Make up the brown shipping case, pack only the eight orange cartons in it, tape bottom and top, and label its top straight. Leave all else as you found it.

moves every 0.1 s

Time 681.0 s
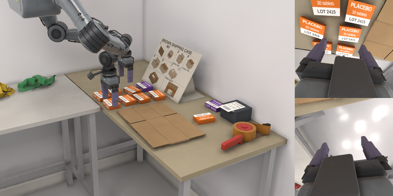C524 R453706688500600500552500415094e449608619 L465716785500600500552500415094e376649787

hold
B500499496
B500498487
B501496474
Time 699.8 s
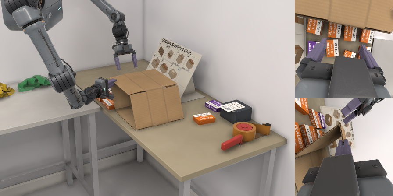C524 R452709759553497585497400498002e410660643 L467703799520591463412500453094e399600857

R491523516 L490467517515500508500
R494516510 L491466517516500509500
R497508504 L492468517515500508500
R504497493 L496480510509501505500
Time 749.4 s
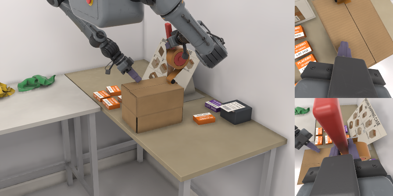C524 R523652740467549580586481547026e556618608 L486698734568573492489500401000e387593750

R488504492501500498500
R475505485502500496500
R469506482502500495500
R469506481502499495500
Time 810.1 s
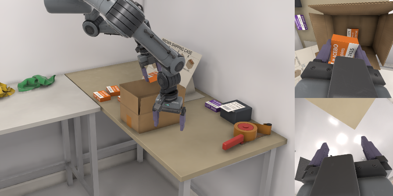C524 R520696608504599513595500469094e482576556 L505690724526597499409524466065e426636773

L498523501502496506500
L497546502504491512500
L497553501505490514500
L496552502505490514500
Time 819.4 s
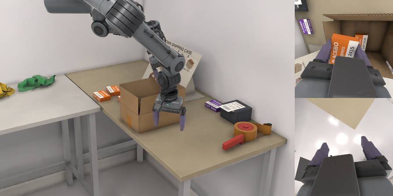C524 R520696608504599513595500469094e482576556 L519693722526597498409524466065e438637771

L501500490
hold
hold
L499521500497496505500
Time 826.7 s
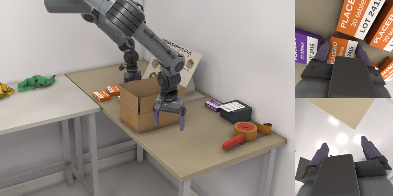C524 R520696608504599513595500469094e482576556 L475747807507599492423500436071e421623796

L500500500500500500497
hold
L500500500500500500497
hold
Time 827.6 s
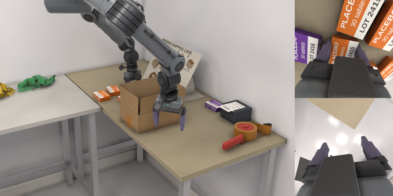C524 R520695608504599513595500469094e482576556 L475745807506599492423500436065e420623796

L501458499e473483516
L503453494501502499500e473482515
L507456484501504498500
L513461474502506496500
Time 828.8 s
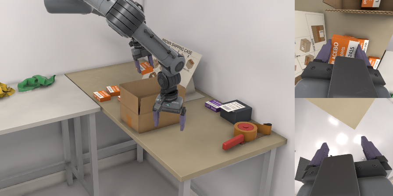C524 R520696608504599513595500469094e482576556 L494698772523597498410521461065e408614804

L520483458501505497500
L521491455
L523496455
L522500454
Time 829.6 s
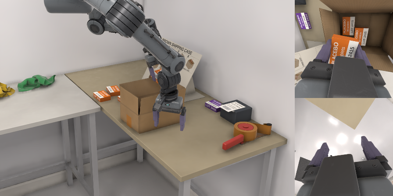C524 R520695608504599513595500469094e482576556 L515693729526597498409523466065e432634777

L521499457e527509471
L512499474e516505484
L503500492e504502496
Le499500501
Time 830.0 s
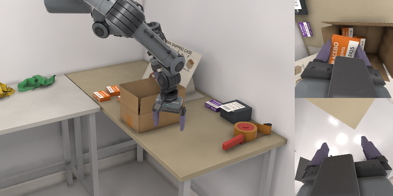C524 R520696608504599513595500469094e482576556 L520693720526597498409523465065e439637769

hold
L500503500
L499523500498496505500
L498543500495491510500
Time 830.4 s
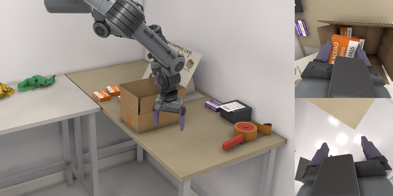C524 R520696608504599513595500469094e482576556 L519700720520598497410518461065e440636769

L497550498494489512500
L498550500495489512500
L504546503496492508500
L510541507497496504500
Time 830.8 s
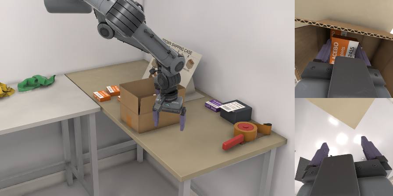C524 R520695608504599513595500469094e482576556 L520722721506599492415501448065e447637765

L512539509499498502500
L512538507
L508530504
L503520503500500499509
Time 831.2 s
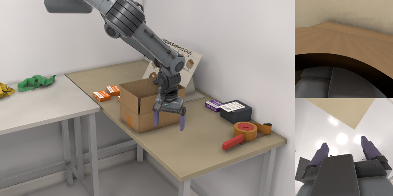C524 R520695608504599513595500469094e482576556 L524737723505599491415500447065e456635762

L500510501
hold
hold
hold
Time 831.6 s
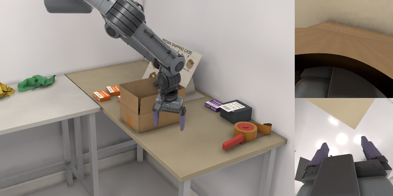C524 R520696608504599513595500469094e482576556 L524738723506599491415500447074e456635762

hold
L500497500
L499481499
L497464498
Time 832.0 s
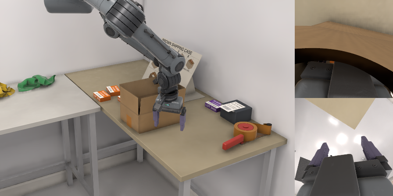C524 R520695608504599513595500469094e482576556 L524732723506599491415500447074e455635763

L492459495
L486460492501501500500
L487461492502503498500
L492461495502505495500
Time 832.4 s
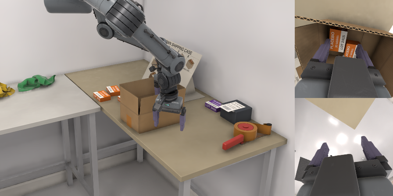C524 R520695608504599513595500469094e482576556 L519714720509599493414504449074e446637765

L498461498503507492500
L501460499505509490500
L503460500505510490500
L500463504505509491506
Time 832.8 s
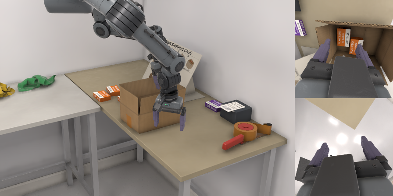C524 R520695608504599513595500469094e482576556 L519696720523597497410520462074e441637769

L487478519503506494500
L473493535
L465500544
L466501543
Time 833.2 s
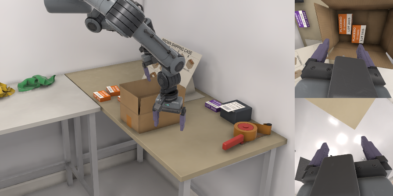C524 R520695608504599513595500469094e482576556 L507693735526597498409524466080e428633781

L467501543
L466501544
L466501543
L467503541
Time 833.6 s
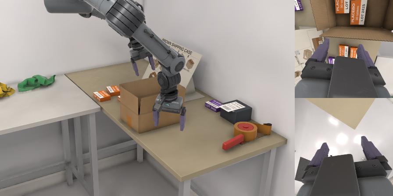C524 R520695608504599513595500469094e482576556 L492693754526597498409524466080e413618801

L468509540500500501500
L468515539499500503500
L469522538498500504500e483472515
L470527537498500505500
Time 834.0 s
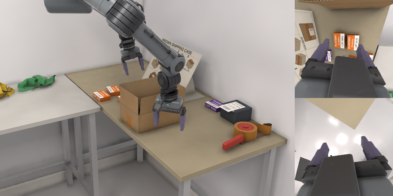C524 R520696608504599513595500469094e482576556 L477701771521598496408518466080e404602812

L470528536499500505500
L470528536499499505500
L469529536499499505500
L470528536498500505500
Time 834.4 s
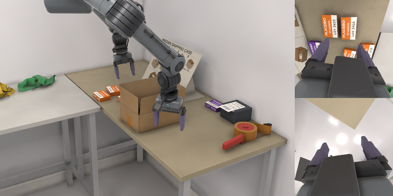C524 R520695608504599513595500469094e482576556 L465712785514599494407511465080e400596814

L470528536498500505500
L469528536499500505500
L469528535499500506500
L473526533498500505500
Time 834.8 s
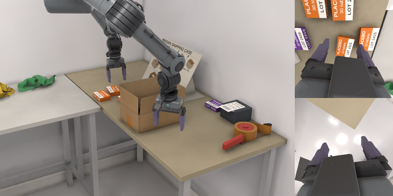C524 R520696608504599513595500469094e482576556 L450727803505599491407502465080e400597814

L484515520499500503500
L494504506
hold
L500500500
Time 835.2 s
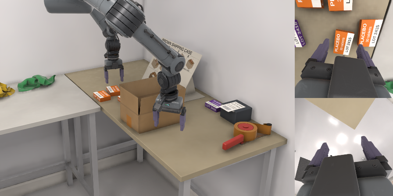C524 R520695608504599513595500469094e482576556 L447729807504599490406500465080e401598813

L500503500
L500519500
L500533500
L501531499
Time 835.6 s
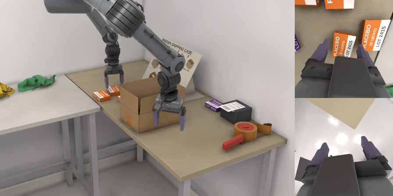C524 R520696608504599513595500469094e482576556 L447739807504599490406500465080e403605809

L501522500
L500518501
L500516500
L500509499
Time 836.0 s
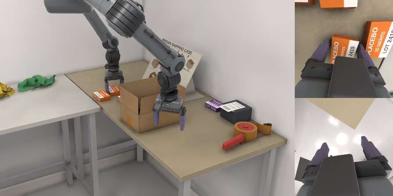C524 R520695608504599513595500469094e482576556 L447746806504599490406500465080e407612805

hold
hold
L500500500500500500497
L500500500500500500496
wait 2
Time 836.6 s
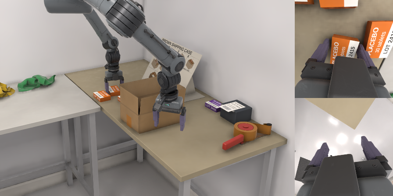C524 R520696608504599513595500469094e482576556 L447746807504599491406500465077e407612804

hold
L500500500500500500497
hold
L500500500500500500497
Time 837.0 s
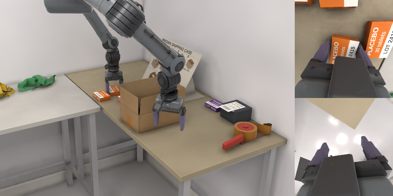C524 R520696608504599513595500469094e482576556 L447746807504599491406500465070e407612804

hold
L500500500500500500497
hold
L500500500500500500497
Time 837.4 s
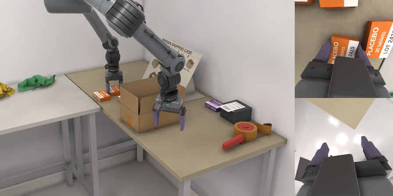C524 R520696608504599513595500469094e482576556 L447746807504599491406500465067e407612804

hold
hold
L500497500
L500478500
L501458499
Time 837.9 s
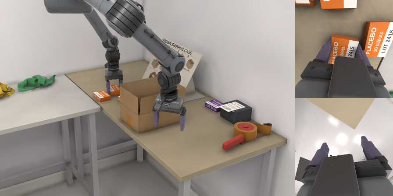C524 R520695608504599513595500469094e482576556 L447742806504599490406500465065e405609807

L506453495500500499500
L512458485500500498500
L519465475501500497500
L525470470501500496500
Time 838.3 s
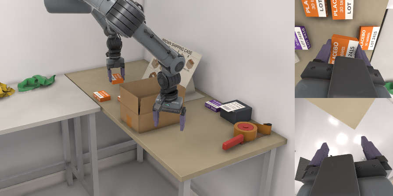C524 R520696608504599513595500469094e482576556 L452724800506599492407503465065e401595814

L529473467501500495500e497498500
L529474465502500495500
L528474464502500495500
L530473465501500495500
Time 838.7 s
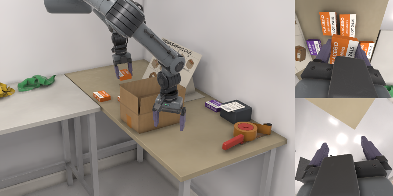C524 R520696608504599513595500469094e482576556 L465711785514599495407511465065e400595814

L530474466501500495500
L529474465501500495500
L529474464501500495500
L530475465502500495500
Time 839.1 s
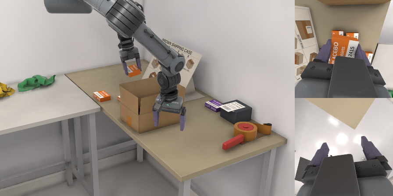C524 R520696608504599513595500469094e482576556 L477701772520598496408518465065e404601812

L530480464502500496500
L531486462501500497500
L532493461
L532498460
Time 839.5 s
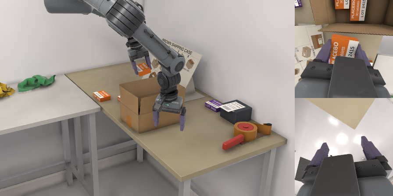C524 R520696608504599513595500469094e482576556 L493693753526597499409524465065e413617802

L532499459
L532500459
L533500459
L533500459
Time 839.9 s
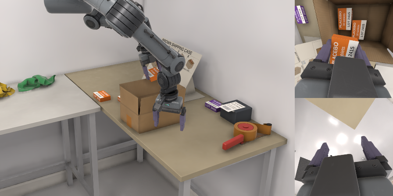C524 R520696608504599513595500469094e482576556 L508693735526597499409524466065e428632784

L532500459
L529500462
L518500477
hold
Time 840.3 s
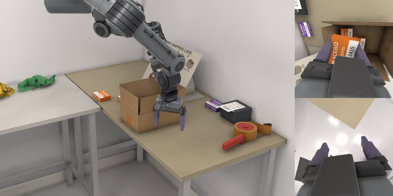C524 R520695608504599513595500469094e482576556 L520693720526597499409524466065e441636770

L499500501
hold
L500503500499500501500
L498519500497496505500
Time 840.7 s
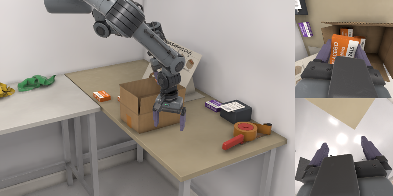C524 R520695608504599513595500469094e482576556 L520693720525597498409523465065e441636770

L498536500496491509500
L497543499495490511500
L498543500495490511500
L502541502496492508500
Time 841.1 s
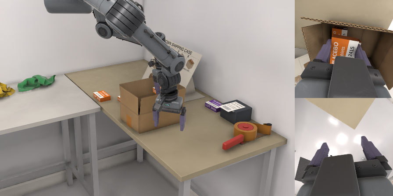C524 R520696608504599513595500469094e482576556 L519711720510599494413506451065e445637766

L507538505497495505500
L512534508499497503500
L514530509
L510524506
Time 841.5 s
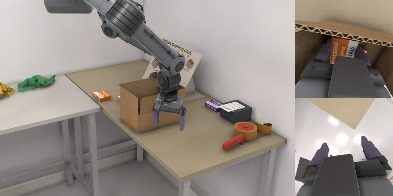C524 R520695608504599513595500469094e482576556 L523727723505600492415500447065e453635765

L504517503500500499509
L500508500
hold
hold
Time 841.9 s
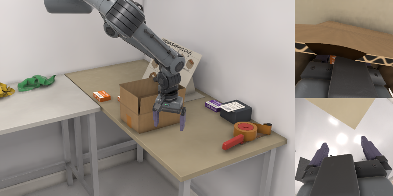C524 R520696608504599513595500469094e482576556 L524732723506599492415500447065e454635764

hold
L500500500
L500497500
L499481499
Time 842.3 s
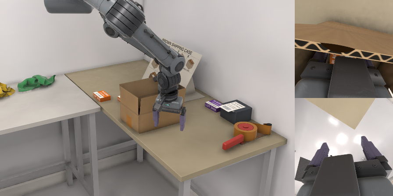C524 R520696608504599513595500469094e482576556 L524730723506599492415500447074e454635764

L498464498
L492459495
L486460492500501500500
L486464492501503498500
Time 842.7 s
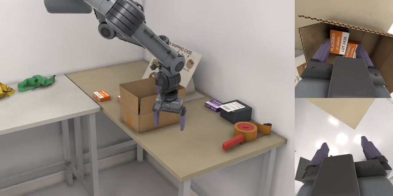C524 R520696608504599513595500469094e482576556 L520712721507599491415501448074e447637764

L492467495503505495500
L497469499504507492500
L501471500505509491500
L502472501505510490500
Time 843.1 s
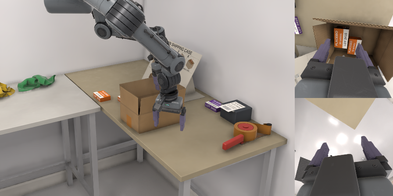C524 R520696608504599513595500469094e482576556 L519698720519598496410516459074e442637766

L500474502504509490506
L483485515503506494500
L466496527
L459500534
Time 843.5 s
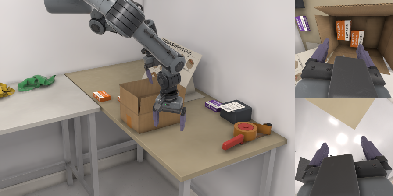C524 R520696608504599513595500469094e482576556 L509693728526597498409524466080e434634778

L459500535
L459500534
L458501534
L458501534
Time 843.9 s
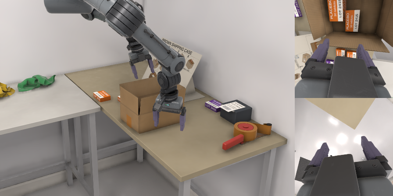C524 R520695608504599513595500469094e482576556 L490693743526597498409524466080e418621799

L459501533
L461505532499499501500
L462512531499498502500
L463520530499497503500
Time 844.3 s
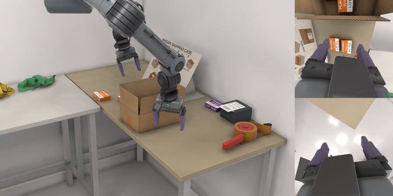C524 R520696608504599513595500469094e482576556 L473697757524597498409521464080e410599815

L463526528498496504500
L465529528498495505500
L465529528498495505500
L464530527497495505500
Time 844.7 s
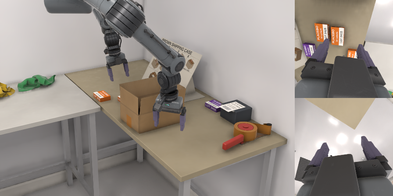C524 R520695608504599513595500469094e482576556 L456710770517598496411513457080e407591819

L464530527497495505500
L465530527498495506500
L465530527498495506500
L464530527498495505500
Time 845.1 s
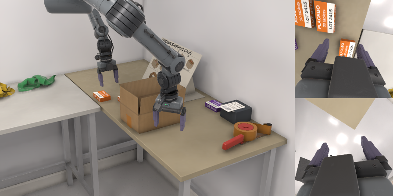C524 R520695608504599513595500469094e482576556 L440723782509599493414504449080e403590818

L466527526498496505500
L480516515
L495505505500499501500
hold
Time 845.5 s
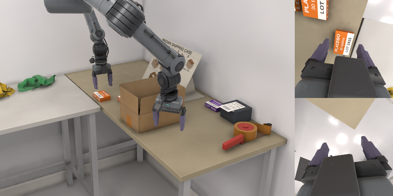C524 R520695608504599513595500469094e482576556 L433729787506599491415500447080e401592816

hold
L500518500
L499535500
L499532498
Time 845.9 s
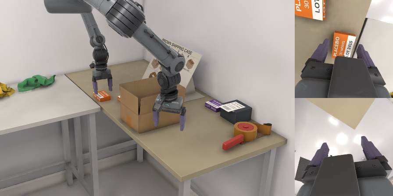C524 R520696608504599513595500469094e482576556 L433739787505599491415500447080e400599812

L500522501
L500517502
L500516500
L500510499
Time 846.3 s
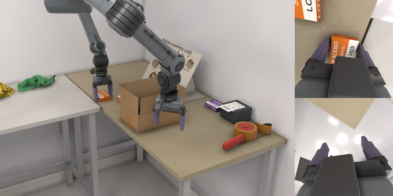C524 R520695608504599513595500469094e482576556 L433747787505599491415500447080e401607807

hold
hold
L500500501500500500497
L500500500500500500496
hold
